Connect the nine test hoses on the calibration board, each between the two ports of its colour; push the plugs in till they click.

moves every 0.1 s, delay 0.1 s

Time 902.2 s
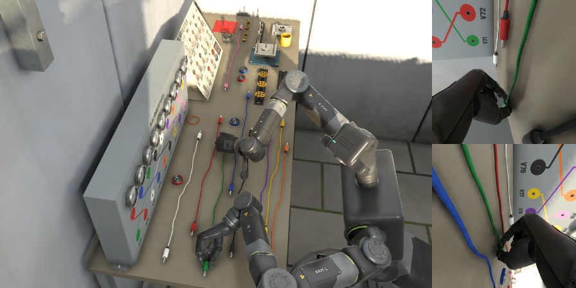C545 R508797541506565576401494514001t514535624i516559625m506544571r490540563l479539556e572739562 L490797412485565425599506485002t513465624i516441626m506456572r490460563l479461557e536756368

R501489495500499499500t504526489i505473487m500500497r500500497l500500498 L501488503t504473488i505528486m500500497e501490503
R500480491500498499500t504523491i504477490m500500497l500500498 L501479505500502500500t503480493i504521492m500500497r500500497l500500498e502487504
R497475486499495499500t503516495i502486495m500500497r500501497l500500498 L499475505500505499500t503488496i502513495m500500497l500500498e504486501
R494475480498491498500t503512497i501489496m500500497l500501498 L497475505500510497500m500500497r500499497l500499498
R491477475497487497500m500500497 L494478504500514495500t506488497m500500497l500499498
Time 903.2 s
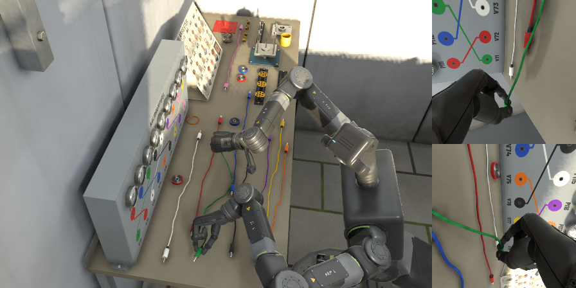C545 R501782525490569571401501485002t513534624i516558625m506545563r490542557l478541551e574733558 L485781416470567432590496456003t515466625i517442625m506456563r490459557l479460552e541749362

R487481470497481497500t503513496i501489496 L490481501500520494500t503476491i504522491r499498499l500499500
R486481470496481496500 L490481501500520493500t503479492i504520492e509498489
R486482469496481497500 L490483501500520494500t503477491i504522490e509499488
R486481469496481499500t503516495i502486495 L490486501500521496500t504474489i505525488
R487481469497481501500t503518493i503483493e495500494 L490491501501521498500t504472488i502528486
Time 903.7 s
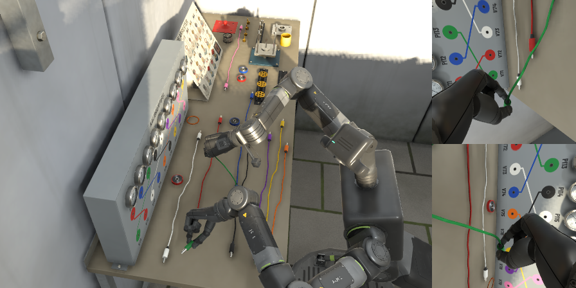C545 R493773509473574561411505455002t513534624i516559625m506545563r490543556l478542551e572732556 L479773417456570444569486429002t514465624i519442626m506455562r490457556l478458551e546748356

R487481469497480503500t504521492i504480492e495500494 L489496501502521500500
R486481468497480505500t504524490i504478490 L489499501502521502500t507472488i504527487
R486482468497480505500t504526489i504475488 L489500500502521502500
R486483469497481505500t505526489i501474487 L489501500502520502500
R486482469496481505500t508525489i502474487 L489500501502520502500
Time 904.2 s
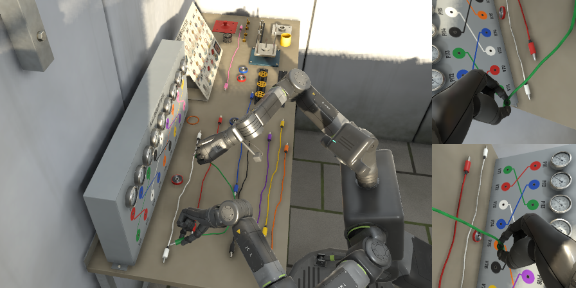C545 R485764493452575546431499428000t511536623i519558625m506545563r490543556l478542551e569732553 L473771418440571464541488409001t512465624i517442625m506455562r490457556l478458551e549752349

R486482470496480506500 L490500501502521503500t508475490i504524489
R486482470497480506500 L489500501502521503500t507478491i503521491
R486483471498480506500e488508488 L489501500502521503500t507481493i503518493
R487483472499481507500 L489500500501520504500t505483494i501516494
R486485474499482507500 L489501501501519505500t504487496i498514495
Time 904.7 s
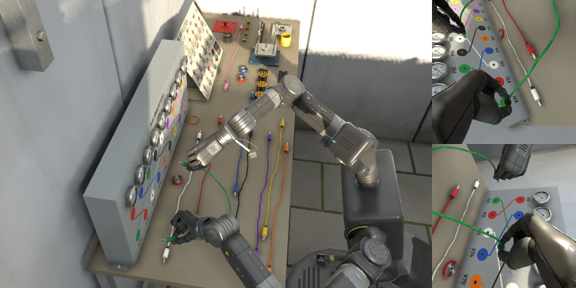C545 R477756477434571523458491410001t511536623i516558625m506545562r490543556l478542551e564736549 L466772419429570489508492401001t514465624i520442626m506455562r490457556l478458551e550759346

R486488478499484507500t510526489i505475488 L489504503500517505500i500514495
R483493483499488506500 L486508506500513505500i502514495e492508507
R480499489499492504500 L483513508500508503500
R478503493500496502500t506523490i504478490 L480516510500504502500t501487496
R477505496t503516495i502486495r500501499 L480519511
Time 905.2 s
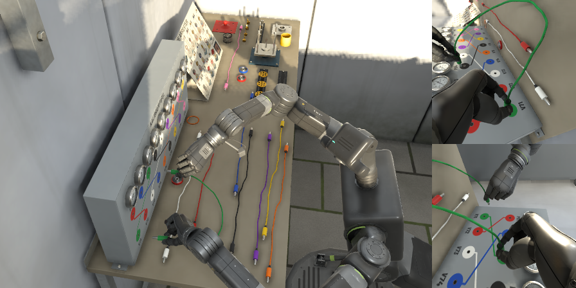C545 R468752466424565506481487403001t515535624i516558625m506545562r490543556l478542551e558742542 L459775421424564508484493402003t516466624i516441626m506455562r490457556l478458551e547763348

R481504498t502512496i502489496 L483516510
R487503499 L488511508
R493501500t501512496 L494505505
L498501503
hold
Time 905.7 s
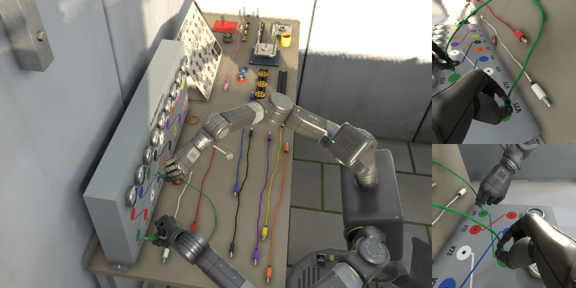C545 R459754464424564505483487402002t516534624i516559625m506545562r490543556l478542551e554746536 L451782425424564509483493402003t515466625i516441626m506455562r490457556l478458551e542766354

hold
hold
Lt500487496
hold
R503498502 L502497501
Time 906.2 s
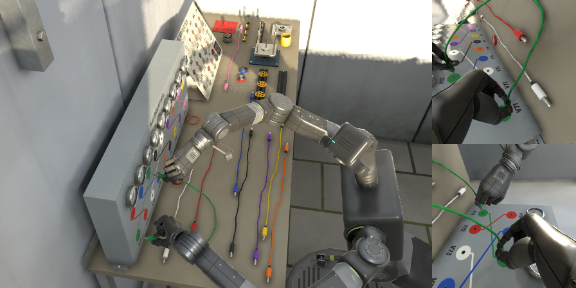C545 R459754464423564505483487402002t516534624i516559625m506545562r490543556l478542551e554746535 L451782425424564509483493402003t515466625i516441626m506455562r490457556l478458551e542766354

Rt500512497 L503497501
hold
L502498501
hold
hold
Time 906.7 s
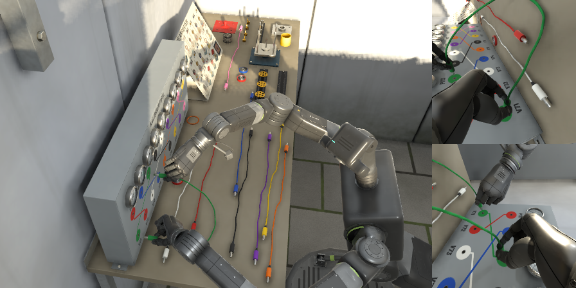C545 R459754465423564505483487402002t514534624i516559625m506545562r490543556l478542551e554746536 L451782425424564509483493402003t514466625i516441626m506455562r490457556l478458551e542766354

R500497501 L500498502500501500500
R498496501 L498498502
R495495502500499500500 L496498503
R494497502 L495498503500501500500
R493497502 L494498503
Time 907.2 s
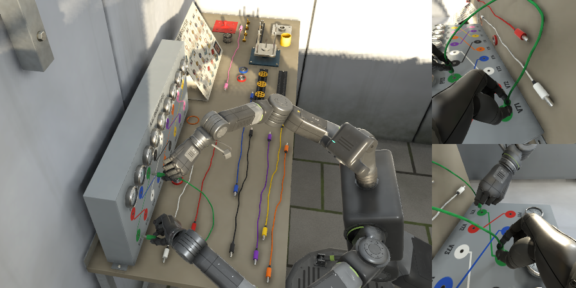C545 R457753465424564505483487402002t514534625i516559625m506545562r490543556l478542551e554746534 L450782426424564510482493402003t514466625i516441626m506455562r490457556l478458551e542766355

R493499502 L493498502t500487496
R494498502500500501500 L493498502
R495499503 L494498501
R497498503t500512496
hold
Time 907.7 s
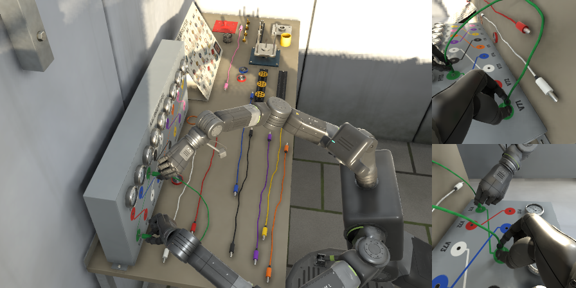C545 R454753466423564504483487402002t515534625i516559625m506545562r490543556l478542551e552747531 L447782426424564511481493402003t513466624i516441626m506455562r490457556l478458551e539767358

Rt500514495i502487495 Lt501484495i503517494
Rt500517494i502484494 Lt501487496i503514495
Rt501519493i503481493 Lt501484495i503517494
R500500502t501523490i503478490 L499499501t501480492i503521491
R498500503t502526489i504475489 L498499502t502477491i503523490
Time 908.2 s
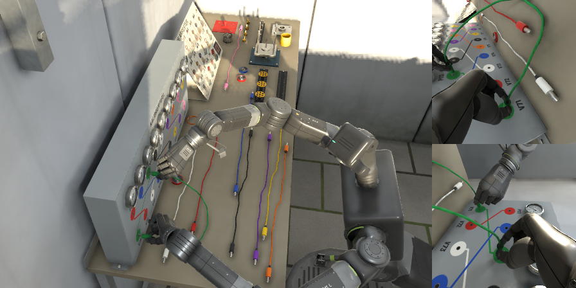C545 R454753466423564504484487402002t514535624i517558625m506545562r490543556l478542551e552747531 L447782426424564510481493402002t513466624i516442626m506455562r490457556l478458551e539767358

R496500503t502526488i501474487 L496500502t503474489i505525488
R494500502t503524490 L494500501t503472488i505528486
R492501503t506523490 L492501501
R490502504t506524490 L491501501
R490502504 L491501502
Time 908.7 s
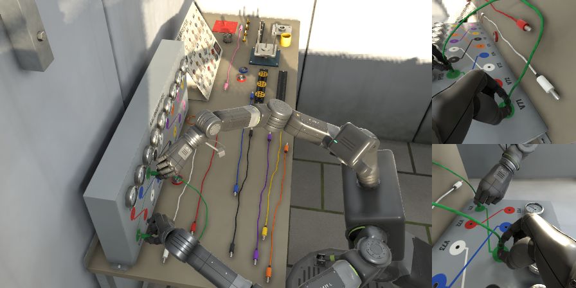C545 R452752466423564504484487402001t513536623i518559625m506545562r490543556l478542551e552748529 L445781426424564510481493402001t513465624i517442626m506455562r490457556l478458551e538767360

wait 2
L496500501500500501500
hold
R496501504t505529487i504470484 L495500501t504469486i504531483
R494501505t506531485i505467482 L493501501t504466484i505534481
R491502507t506532485 L491501501e498497505
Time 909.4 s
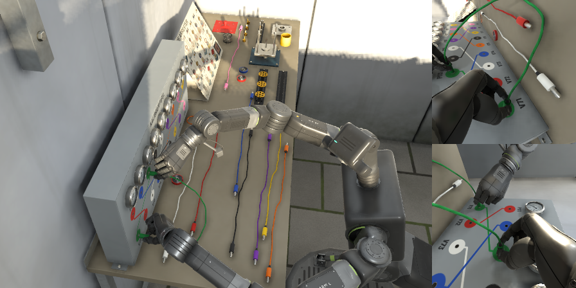C545 R451753466423564504484487402001t514536623i518559625m506545562r490543556l478542551e551748528 L444782426424564511481493402001t514465624i518442626m506455562r490457556l478458551e538767361

R487502509i506467481 L488501501t505466483
R484503511 L485501501t506465483
R482504512t504533483i506468482 L482503501
R482506512 L481503501
R484507512
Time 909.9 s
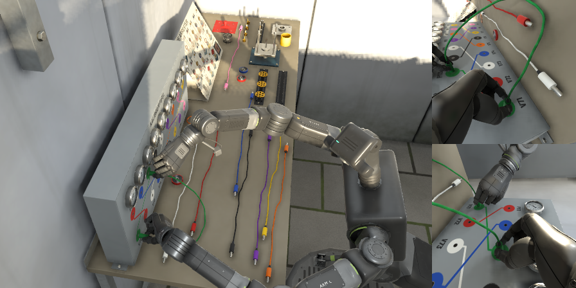C545 R450752467423564503485487402001t519535624i516558625m506545562r490543556l478542551e550749525 L443781427424564511480493402001t516464624i517442625m506455562r490457556l478458551e536766364

hold
hold
hold
L493502500t501482493i503519492
L496501500t500499500i500501500
L501500500500500500500t500501500i499499500
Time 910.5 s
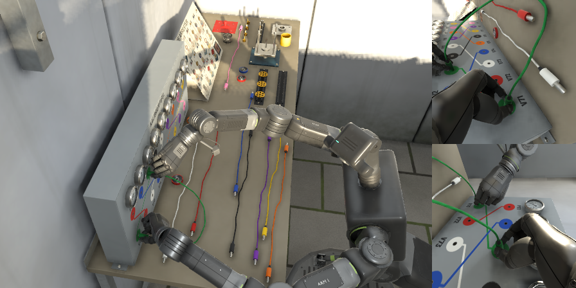C545 R449752467423564503485487402000t520537623i516559625m506545562r490543556l478542551e550750524 L441781427424564511480493402001t518465624i517441626m506455562r490457556l478458551e535766365

L507500501500500499500t499502500i498499500
L512499500t499502499i499499499
R488506511 L516500499500499499500t500502499i500498499
L515500499499498500500t500503500i500497500
L513501499t500502500i500498500m500500501
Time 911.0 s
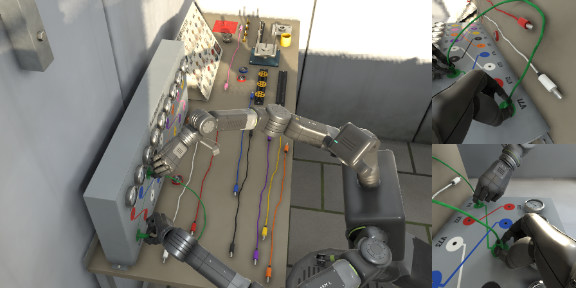C545 R449752467423564503485487402000t521537623i516559625m506545562r490543556l478542551e550749524 L446781427424564511481494402006t517468624i516439625m506455562r490457556l478458551e538766361

L507500500t499501500i499499500m500500502r500501502l500500503
L502501501t498500500m500502507r500502506l501502505
Lr500501504l501503505
Lm500503506r500502506l501502504
L498501501m500501504r500501505l500500503
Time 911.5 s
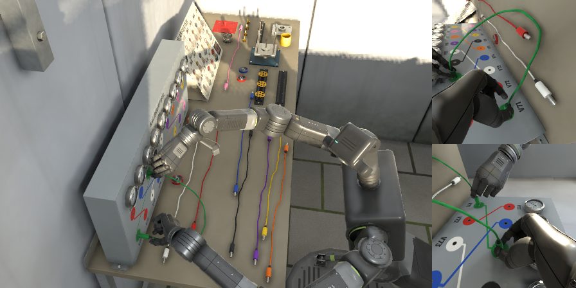C545 R449752467423564503485487402000t521537623i516559625m506545562r490543556l478542551e550749524 L450781426424564509482493402008t516470624i515436625m507457568r490459560l478460555e540766357

Lm500500502l500500502
Lm500500502l500500502
L497502501m500499502r500500501
L495503501l501500501
hold
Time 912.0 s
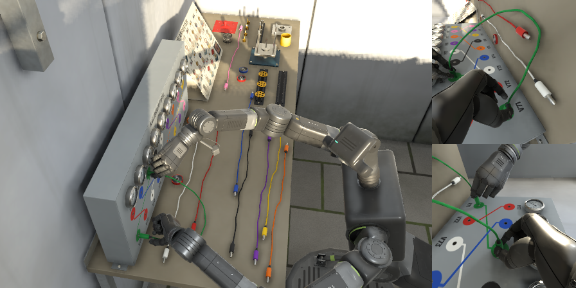C545 R449752467423564503485487402000t521537623i516559625m506545562r490543556l478542551e550749524 L449781426424564509482493402008t515470624i515436625m507458573r490460566l478461559e540766357

Lm500499501
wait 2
L497501502t499496500i500505500
hold
Li501505500
Lt500497500i500505500
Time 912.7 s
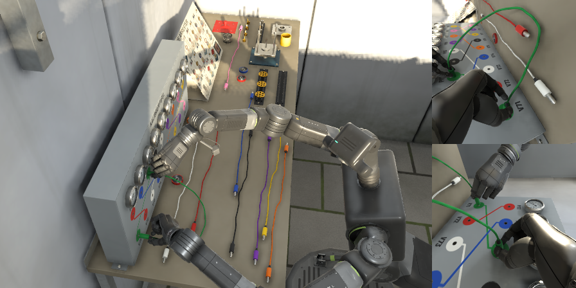C545 R449752467423564503485487402000t521537623i516559625m506545562r490543556l478542551e550749524 L449782426424564509482493402004t515467624i515440626m507457574r490460566l479461559e540766358

Lt500497500i500505500
L498501501t500497500i500505500
L497501501t500497501i501506500
L495501501t500496500i500501499
L492501502t501495498i501507497
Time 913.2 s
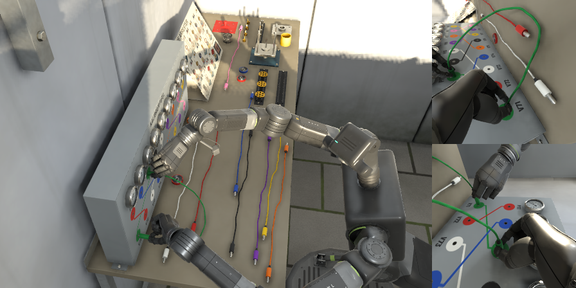C545 R449752467423564503485487402000t521537623i516559625m506545562r490543556l478542551e550749524 L448782426424564509482493402000t515464624i516445626m507456574r490460566l479461559e540766358

L489502502t502486495i503516494m500500497r500500497l500500498
L486502502t502481493i504522492
L483503500500499500500m500500497r500500497l501500497
L480504499m500500497r500500497l501499497
L477505498m500500497
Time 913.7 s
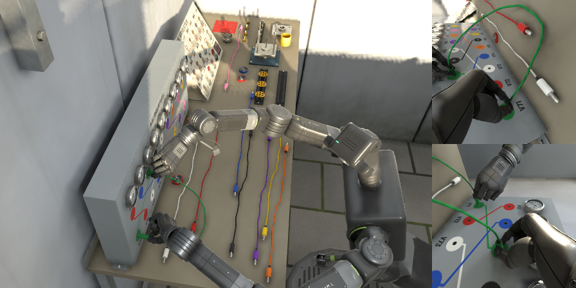C545 R449752467423564503485487402000t521537623i516559625m506545562r490543556l478542551e550750524 L447781426425565510481493402000t517463625i517448626m507456571r490460563l479461557e538766360

L477506498500499501500m500500497r500500497l500500498
Lm500500497r500500497l500500498e496499507
R495503501500500500500 L496503502500500500500
Lm500500497r500499497l500499498
hold
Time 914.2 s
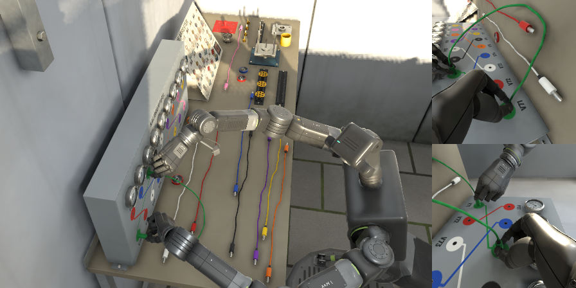C545 R449752467423564503485487402000t520537623i516559625m506545562r490543556l478542551e550750523 L446781427425565511481494402000t518463625i516448626m507456566r490460559l479460554e537766362

R494503504500501500500
Lm500499498r500499499l500499498
R494503504t499524489i504474488 Ll500499499
R495502503t499509497i501491497 Lt499486495i502511495m500500501r500500501l500500501
R497501501500500500500t500499500i499500500 Lt498497498i500498499m500501507r500500504l501503503
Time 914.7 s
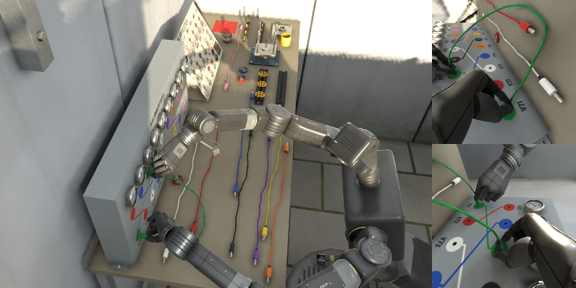C545 R449752467423564502486487402000t521537623i517559625m506545562r490543556l478542551e550750524 L446781427425566511481494402000t518464625i517449625m507455563r490458557l478458551e538766361

R501500499500499500500i499501500 Lt497505499i498489500m499501509r500501508l501502507
R507497496t500499500i500502500 L496501501t497506500i498488500m499499506r500501507
R515493495500499500500t500500499i500502500 L503496499t496507500i498487500m500499504l500500504
R524490494 L512490497t495507501m500500502r500500502l500500502
R537489495e511489529 L526482492500500501500t498503500i500498500
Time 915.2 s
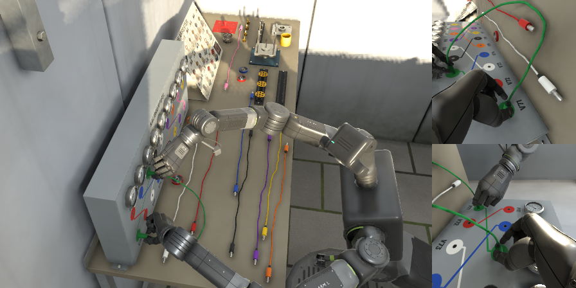C545 R451751466423564502487487402007t520531624i516562625m506545562r490543556l478542551e551749527 L445781427425566510481494402010t515470624i515436625m506456573r490460565l479461558e538765361

R548491498499502500500m500500501r500500501e515486536 L536479486500499501500t500499500i500501501m500501501r500500501
R549497505499505499500t497498501m500500502r500499502l500499501e519486539 L544479483499496501500t501498500
R544502512499507498500t496497501i499501500m500499507r500498506l501498505e518487534 L547481483499493499500
R532509521500511495500t496497501m500499505r500499504l500499504e517490527 L551483485499490497500e527495472
R521508529500514493500t497498501m500498505r500498506l501498506e515490521 L552481488499487496500e526492476
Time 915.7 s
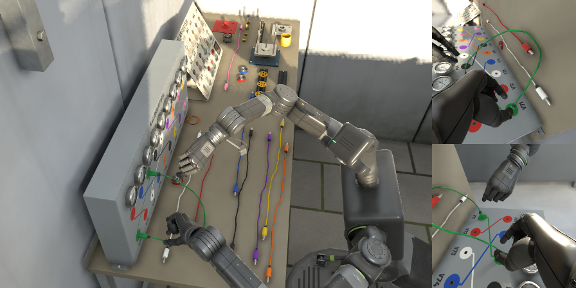C545 R471750467424565507480486403007t518531623i515563625m506544567r490542559l478540554e559742543 L464772419424565505487493401009t515470624i515435626m506457574r490460566l479461559e548762347

R514512535500516492500i500501500m500500505r500499505e513493517 L551484495499484495500
R512511540501517493500m500500505e514494518 L545483503499482495500
R513513545502519494500m500501504l500500502e514495518 L537487515499481495500
R514515549502520494500r500500501e515495518 L529490525498480496500
R514515550503521494500e517494518 L522493533498479497500
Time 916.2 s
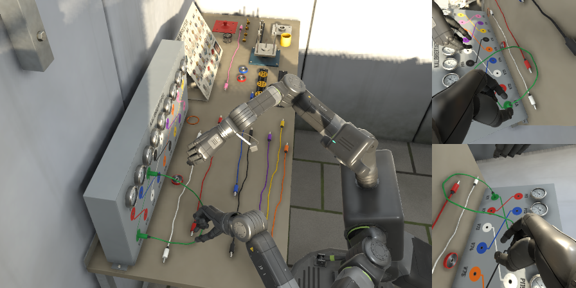C545 R479756486436572528452491413009t515530624i515564625m507543573r490541565l478539559e566738553 L486765419431570484514491401009t515470624i515436626m506457574r490460566l479461559e557757340

R514517552503521494500e516496517 L520494536498478498500
R514515552504521495500 L519494537498478498500
R514516552503521495500 L519494537498478498500
R514516552503521495500 L517495537498478498500
R514516552503521495500e512501513 L513498537498479499500
